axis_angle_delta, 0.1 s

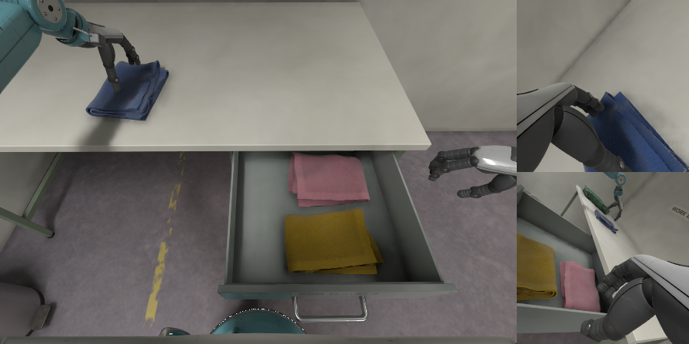R 418 -382 840, 13 20 -97, 52 82 24, 50, tips 15 15 125, 21 79 125, 4 80 125. L 717 335 881, 1 -1 -100, -99 14 -1, 92, tips 15 7 124, 21 -100 126, 4 -100 126. Base. Head 0 57. Camera 178 0 1254, 54 0 -84, 0 -100 0

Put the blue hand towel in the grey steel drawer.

right position: 0.0 0.0 0.0; gripper: 5.0; thumb: 0.0 0.0 0.0; index: 0.0 0.0 0.0; middle: 0.0 0.0 0.0
left position: 2.2 1.9 -1.3; rotation: 0.24 0.12 0.96 2.3; thumb: 0.0 -0.1 0.0; index: 0.0 0.1 0.0; middle: 0.0 0.0 0.0
base: 0.0 0.0 0.0
